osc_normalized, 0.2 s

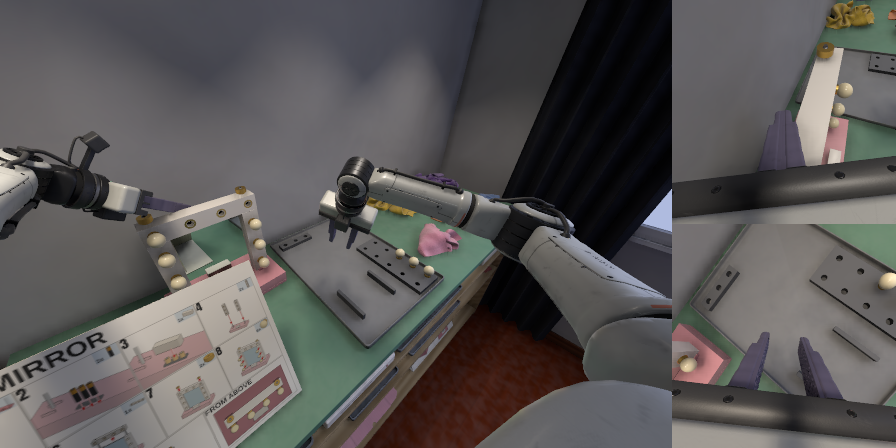R 601 -323 165, 41 -13 -90, -73 -64 -24, 42. L 765 30 286, 48 -63 -61, -79 -61 0, 0. Base. Head -30 33. Camera 147 -44 567, 73 -42 -55, -50 -87 0

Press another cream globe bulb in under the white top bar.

[-0.044, -0.292, -0.121, -0.113, 0.060, -0.192, 0.35, 0.000, 0.000, 0.000, 0.000, 0.000, 0.000, 1.00, 0.000, 0.000, 0.000, 0.000, 0.000]
